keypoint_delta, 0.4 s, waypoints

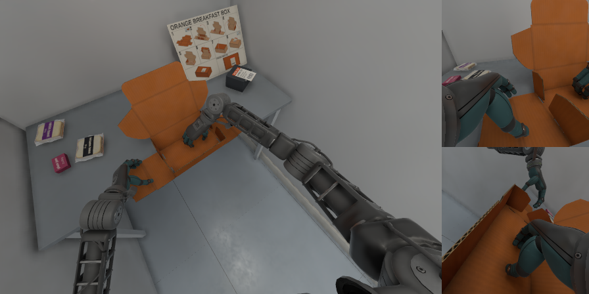R -106 617 382, -9 99 13, -84 -1 -53, 45, tips 15 17 124, 21 77 125, 4 77 125, -12 77 122. L -301 585 222, 32 84 43, 64 15 -76, 76, tips 15 -1 124, 21 -92 125, 4 -93 125, -13 -93 122. Base. Camera 1435, 0 87 50, 100 0 0

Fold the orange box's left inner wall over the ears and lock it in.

R499514497511498505503502501t500500500i499506502r500500500 L602519417387538518399472511t500500500i500500500m500500500r500500500 B500500500
